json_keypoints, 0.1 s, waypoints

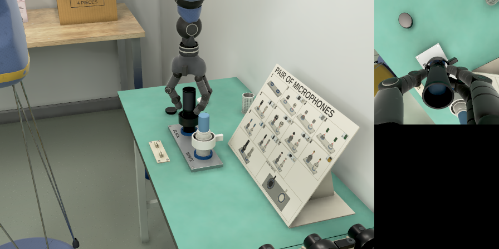R 636 -170 912, -1 0 -100, 78 -63 -1, 43, tips 0 -34 176, 15 32 178, -15 33 178. Base. Camera 138 -1417 1576, 32 82 -48, 93 -37 0
{"arm": {"points": [637.2, -171.0, 1032.1, 611.8, -150.6, 912.4, 661.0, -190.4, 911.9], "thumb": [0.0, -33.7, 176.5], "index": [15.2, 31.7, 178.2], "middle": [-15.2, 32.6, 178.5]}, "base": [0.0, 0.0, 0.000]}

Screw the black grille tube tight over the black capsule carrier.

{"arm": {"points": [637.7, -170.6, 1031.7, 615.9, -153.1, 911.9, 657.7, -187.2, 911.5], "thumb": [0.0, -28.7, 176.5], "index": [15.2, 26.7, 178.2], "middle": [-15.2, 26.6, 178.5]}}
